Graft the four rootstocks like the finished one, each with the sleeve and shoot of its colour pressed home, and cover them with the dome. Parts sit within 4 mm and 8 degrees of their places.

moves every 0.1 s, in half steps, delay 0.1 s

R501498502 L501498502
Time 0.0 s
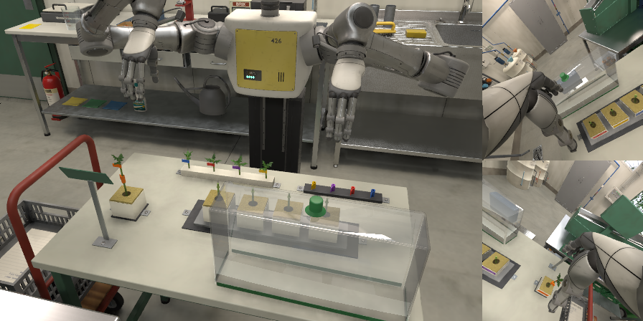C532 R437597499500600500473500404104t509490633i525612635m507613635r489613631e383583573 L555607461500600500527500596104t509510633i525388635m507387635r489387631e637598511

Li499500500m500502500
Li497500500m499521498r499511501
Li494500500m498547484r499545493
Li493500500m500557458r500563468
Lm501540454r501552444
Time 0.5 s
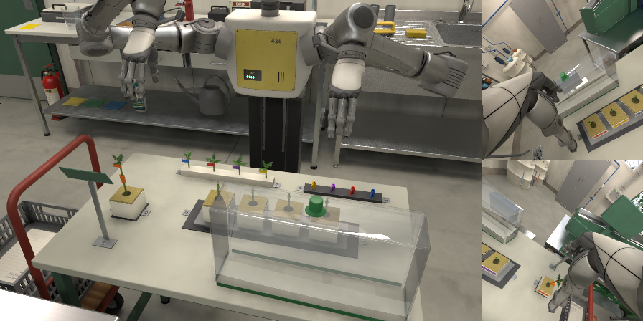C532 R437597499500600500473500404104t509490633i525612635m507613635r489613631e383583573 L555607460500600500527500596082t509510633i519388634m505437616r487434621e637598511

Lm502516468r502523451
hold
Lm500501493r500500492
hold
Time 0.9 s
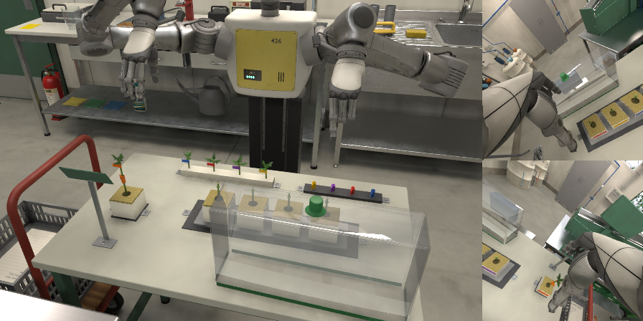C532 R437597499500600500473500404104t509490633i525612635m507613635r489613631e383583573 L555607460500600500527500596073t509510633i517389635m507453583r489457573e637598511

Ri499500500m500498500 Lm500500497
Ri497500500m499479498r500489501
Ri494500500m498453484r499455493
Ri493500499m500443458r499437468
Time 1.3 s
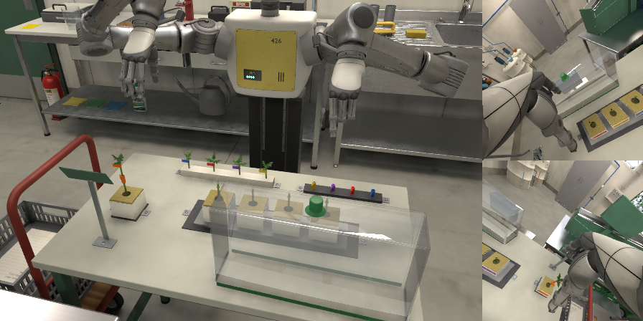C532 R437597499500600500473500404093t509490633i522612635m505587631r488594632e383583573 L555607460500600500527500596073t509510633i517389635m507453580r489457572e637598511

Rm501460454r500448443
Rm502484468r500477450
Rr501496478
Rm500499493r501500494
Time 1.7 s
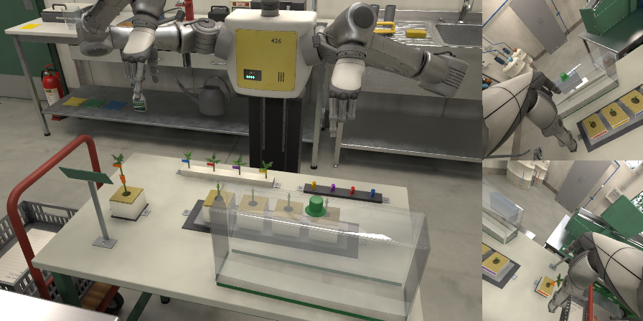C532 R437597499500600500473500404074t509490633i517612634m507547585r488543574e383583573 L555607460500600500527500596073t509510633i517389635m507453580r489457572e637598511

Rr501501497
Rm500500497
R500490504e501494497 L500490504e496494497
R500478504e501482497 L500478504e496482497
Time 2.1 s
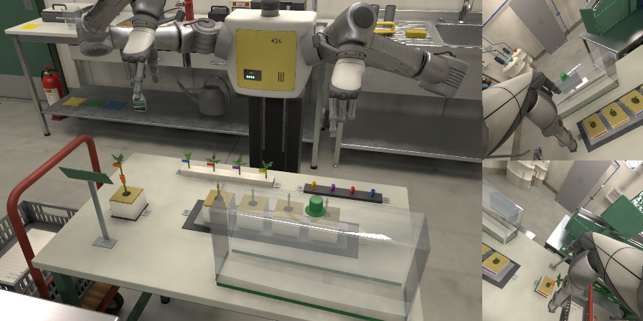C532 R437596499500600500473500404073t509490633i517612634m507547580r489544571e383582573 L555607461500600500527500596073t509510633i517389635m507453580r489457572e637598511

R499466503e501470497 L499466503e496470497
R499458503e501460497 L501456502e496460497
R501446502e503452496 L501446502e496452497
R502444504e504452495 L501442502e495452496
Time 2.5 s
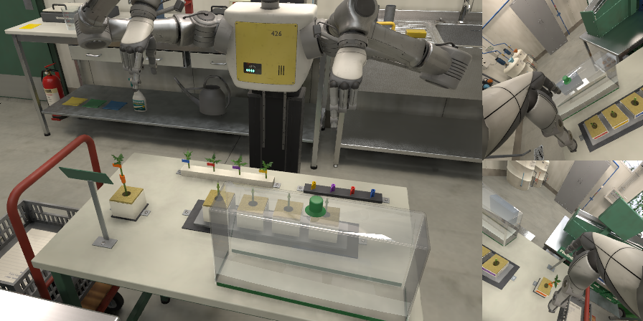C532 R437588499500600500473500404073t509490633i517612634m507547580r489544571e383574573 L554598460500600500527500596073t509510633i517389635m507453580r489457572e637589511

R502454504e503462496 L500454504e495462496
R499462503e501468497 L501462502e496468497
R499462503e501466497 L499462503e496466497
R501460502e501464497 L499460503e496464497
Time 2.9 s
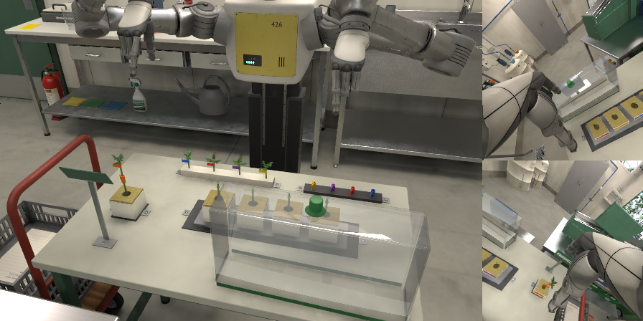C532 R437579499500600500473500404073t509490633i517612634m507547580r489544571e383566573 L554589460500600500527500596073t509510633i517389635m507453580r489457572e636581510

R501462502e501466497 L500462504e496466497
R501464502e501468497 L502464504e496468497
R499466503e501470497 L501466502e496470497
R499464503e501470497 L501464502e496468497
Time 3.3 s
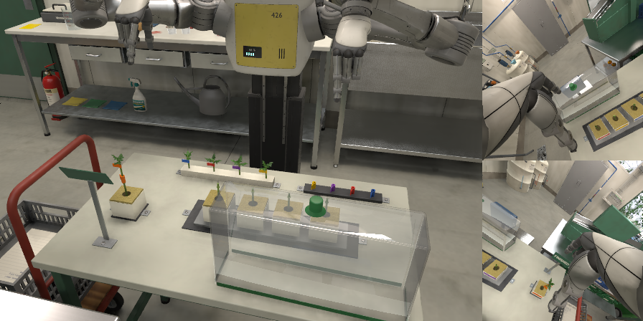C532 R437572499500600500473500404073t509490633i517612634m507547580r489544571e383558573 L555582461500600500527500596073t509510633i517389635m507453580r489457572e636574510

R500466504e501470497 L499466503e496470497
R502466504e501468497 L499464503e496468497
R502466504e501468497 L501464502e496468497
R501464502e500468496 L502464504e496468497
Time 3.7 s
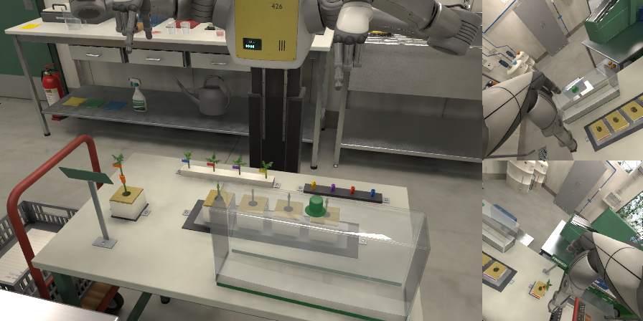C532 R437565499500600500473500404073t509490633i517612634m507547580r489544571e383551573 L554575460500600500527500596073t509510633i517389635m507453580r489457572e636567510

R501458502e500464496 L502460504e496464497
R501454502e501458497 L499454503e496456497
R500456504e501460497 L499456503e496460497
R500462504e499464498 L502460504e497464499
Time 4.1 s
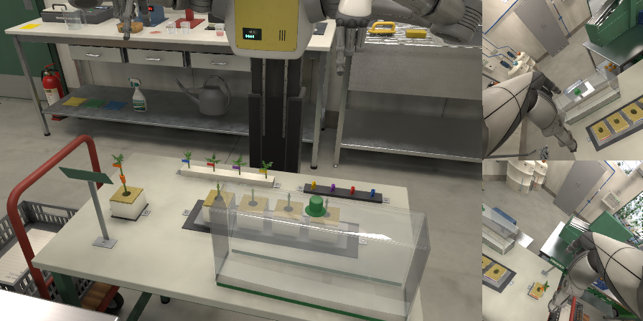C532 R437556499500600500473500404073t509490633i517612634m507547580r489544571e383543573 L554567461500600500527500596073t509510633i517389635m507453580r489457572e636558510

R499470503e499468498 L502470504e500468500
R501482502e499480498 L501482502e500480496
hold
hold
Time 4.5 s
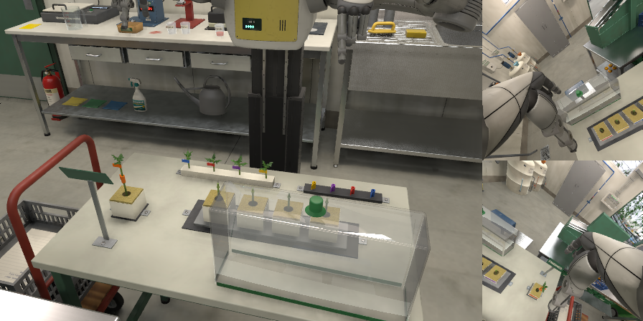C532 R437553499500600500473500404073t509490633i517612634m507547580r489544571e383538573 L555563461500600500527500596073t509510633i517389635m507453580r489457572e637554511

hold
hold
R500496504 L500496504
B500501500
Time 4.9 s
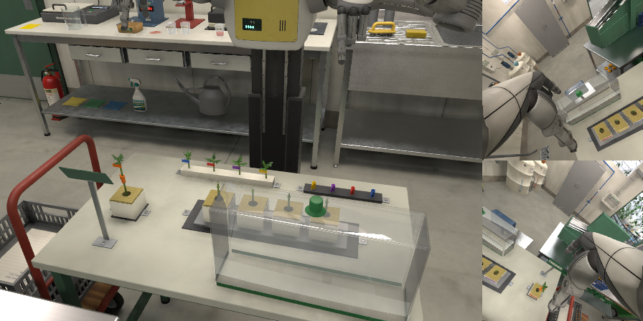C532 R437553499500600500473500404073t509490633i517612634m507547580r489544571e383538574 L554563460500600500527500596073t509510633i517389635m507453580r489457572e637554511

B499508500
B497521500
B494537499
B492549499
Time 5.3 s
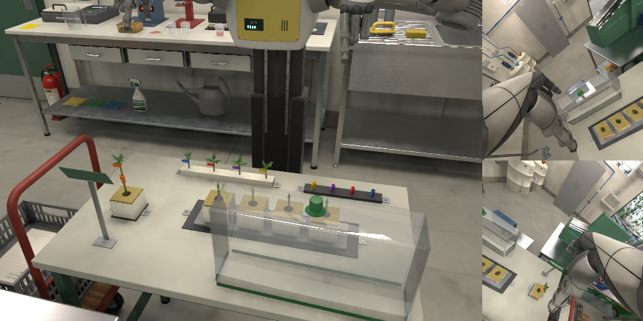C532 R442553498501600500473500404073t509490633i517612634m507547580r489544571e391538573 L560563460501600500527500596073t509510633i517389635m507453580r489457572e644554510

B491556500
B491558500
B492554500
B493544499
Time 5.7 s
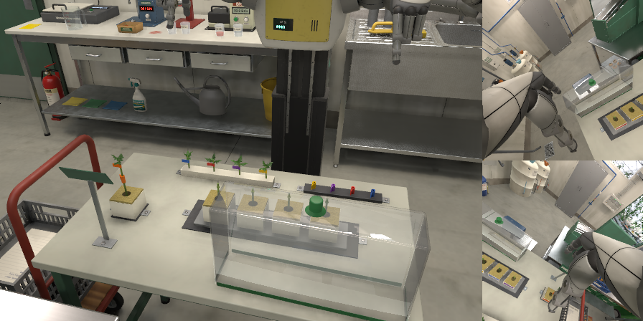C532 R470552495499600500473500404073t509490633i517612634m507547580r489544571e413538570 L587563457500600500527500596073t509510633i517389635m507453580r489457572e667554507

B495530499
B498515500
hold
hold
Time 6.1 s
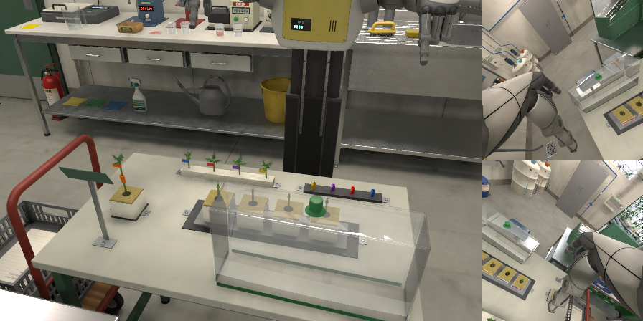C532 R476552495500600500473500404073t509490633i517612634m507547580r489544571e421538570 L593563456500600500527500596073t509510633i517389635m507453580r489457572e675554505

hold
hold
hold
hold
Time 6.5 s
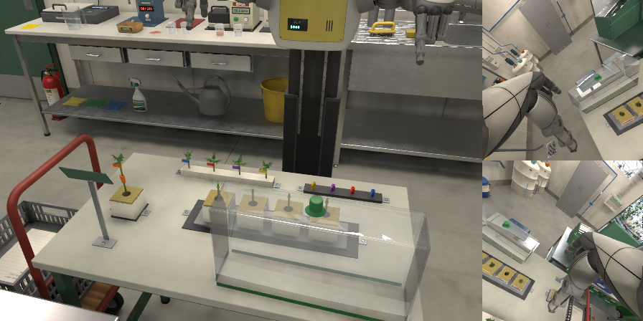C532 R476553494500600500473500404073t509490633i517612634m507547580r489544571e421538569 L593563456500600500527500596073t509510633i517389635m507453580r489457572e675554506

hold
hold
hold
hold
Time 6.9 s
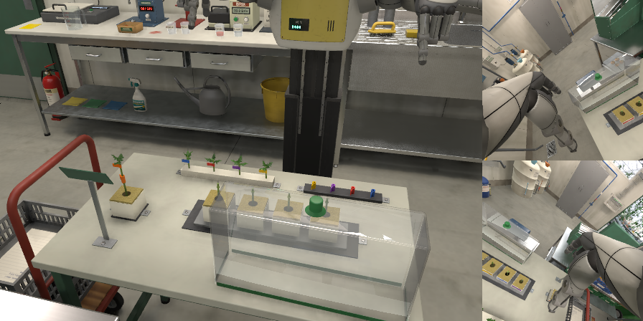C532 R476553494500600500473500404073t509490633i517612634m507547580r489544571e422538569 L593563456500600500527500596073t509510633i517389635m507453580r489457572e675554506

hold
hold
R504502503499500498500t500503501i499495502 L498510510500506500500t500497501i499501501
R505510502502502495500t501506501i500490502 L493524517500512500500t501494501i499505501
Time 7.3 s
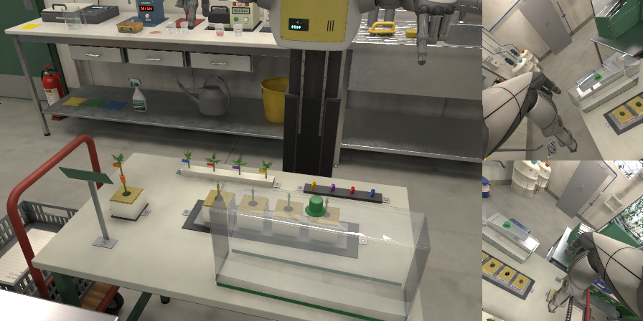C532 R476553494500600500473500404073t509490633i516611634m507547580r489544571e421538569 L593564456500600500528500596072t509510633i517389635m507453580r489457572e676554506

R516530501504504487500t502509501i500487501 L487546527499522503500t502491501i500508501
R529552499506506477500t502510500i500489500 L482564534499532503500t502490500i500509500
R544578497507510462500t502509500i500491498 L480578540499538503500t501491500i500510500
R556596500511516452500t502509498i500491494 L479580542499540503500t502491500i500510500
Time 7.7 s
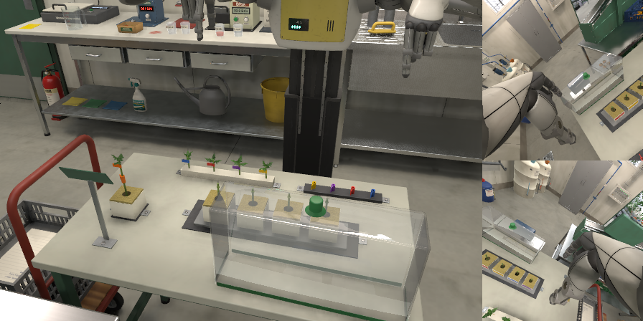C532 R482563494516599504469509405052t511503634i516595635m507547580r489544571e421546568 L589576462499600500547501588054t511497634i516401636m507453580r489457572e680562510

R565606507518522443500t502509495i500490492 L478580545499540503500t502491500i500510500
R568606514520524440500t502510492i500491490 L477578546499540503500t502490500i500510500
R565598520522528439500t502510490i500491494 L477578543500540504500t502490500i500510500
R563588526525530440500t502510493i501491497e508614523 L477580543500540504500t502491500i500511500
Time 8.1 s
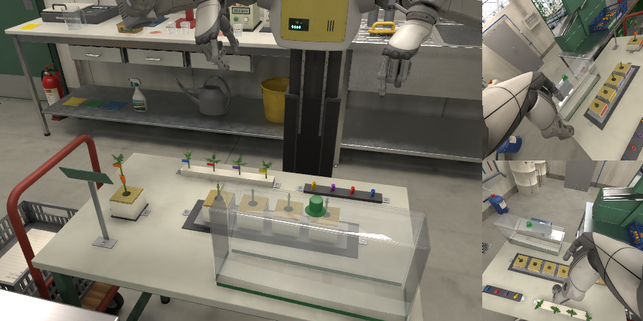C532 R497584496555583510463535414032t514516626i517582624m507547580r489544571e421566570 L584592471497600499570502571036t513485634i516414636m507453580r489457572e684572515

R560576528528530440500t502509496i501490499 L477580543499538503500t501492500i500511500
R555568528529532442500t501507499i501494500 L478580545499538503500t501493500i500511500
R548560527529532444500t501505500i501495500 L477580543499540503500t501493500i500511500
R543556530530532446500t501504500i501496500 L477580543501540502500t501491500i500507500
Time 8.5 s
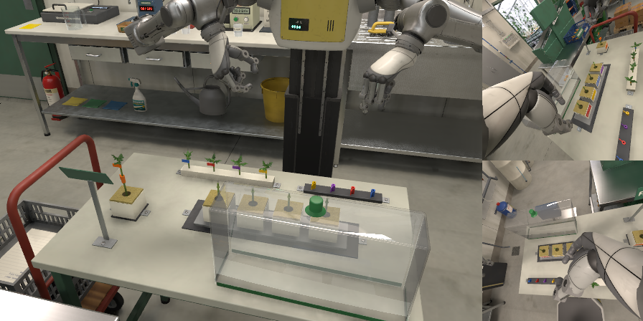C532 R510597501586551508467566433018t516525622i518573624m507547580r489544571e424587577 L580609479495600500587504549019t514476634i516428636m507453580r489457572e685582520

R538550530533534447500t501505500i500496500 L479578542501538502500t502490500i500505499
R534544530536534448500t501504500 L477578543499538503500t500497499i501506498m500500499r500500499
R528538528536534448500t500502500 L479580542499540503500t500501500i500501500m500500501
R524536528535534450500t500503499i500496498m500500499r500500499 L480580540499540503500t500499500m500500501
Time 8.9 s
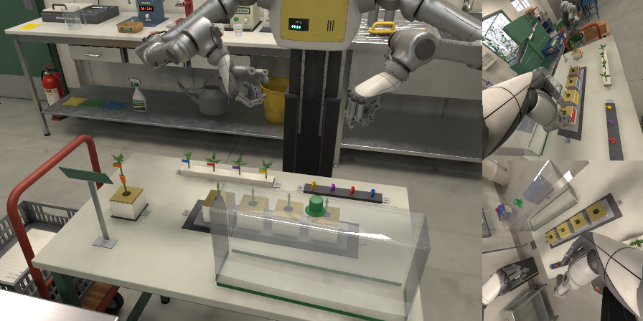C532 R518605506598516493483589459012t516530622i518569624m507547580r489544571e427604588 L575626488494600501597505523010t515470634i517435635m507453580r489457571e684590523

R518532527538534451500t500501500i500499500m500500501r500499500 L480578540500540504500t500498500i500499500m500500501
R514530527540534452500t500501500i500499500m500500501 L483576536499538503500t501493498i501506498m500500498r500499499
R508530525540534452500t500501500i500501500r500500501 L484576533499538503500t500498500i499500500m500500499r500500501
R504530525539534453500t500501500i500501500 L485578528499540503500t500498500i500501500r500500501
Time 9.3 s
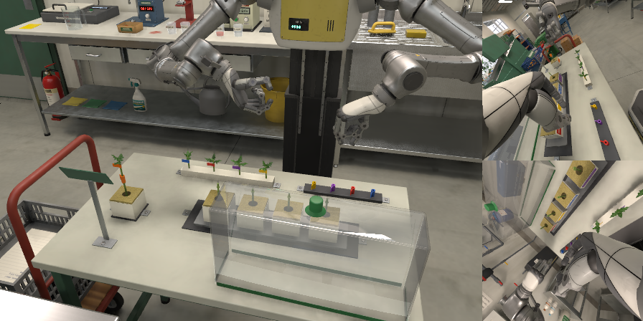C532 R520610510594487469509599487010t517531622i518568624m507547581r489543571e433617602 L571642495493600502600507495004t516465633i517436634m507453579r489457570e681596523

R500530525539534453500 L486580525499540503500t500496499i500504499m500500498r500500499
R495532525540534452500 L488586524499540503500t500500501i500498501m500500501r501500500
R492538527540534452500 L491590521499540503500i499496501m500500501
R489544526541534454500 L493594517499540503500r500500501
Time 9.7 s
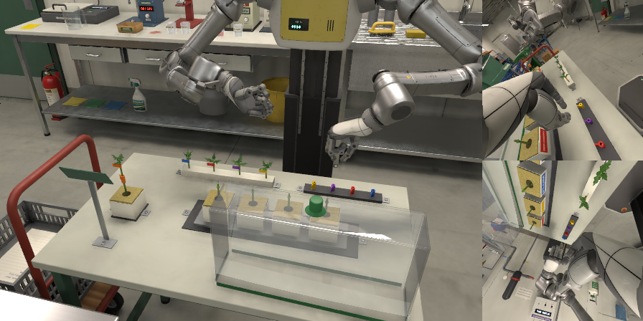C532 R519617513576471442541591508010t517532622i518569624m507547581r489544572e440627619 L568660499492600504594509467005t516465634i517434635m507453580r490457571e675602522

R485548528541534454500e555540584 L495590512498538501500t500501500
R482552530541532454500 L497584506498536501500
R478558532540532452500 L499564503498528501500
R476562533540534452500 L501542502498518501500
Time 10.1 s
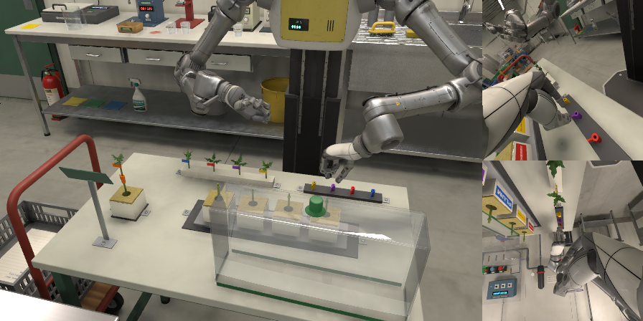C532 R514628518549471418571567519010t517532622i518569624m507547581r489544572e452634637 L568677501492599506583510445007t516466634i517433635m507453580r489457571e666608520

R474568536540534452500 L501518502498508501500
R473570539540534452500
R469576541540534452500 L501500502500500500500
R469582543539536453500
